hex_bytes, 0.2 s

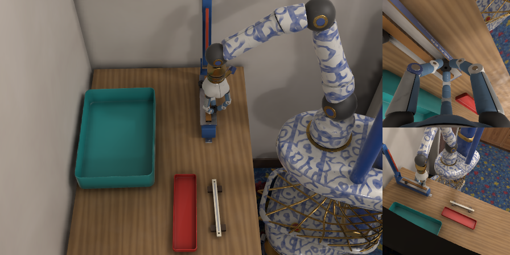R 59 1357 1102, 0 100 -1, 32 -1 -95, 17, tips 0 -16 147, 13 8 146, -16 10 147. Camera 1448, -1 80 60, 100 2 0

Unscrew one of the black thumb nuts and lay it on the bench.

80A7FE7FF7FE80429AFB2800800800800800800800800800
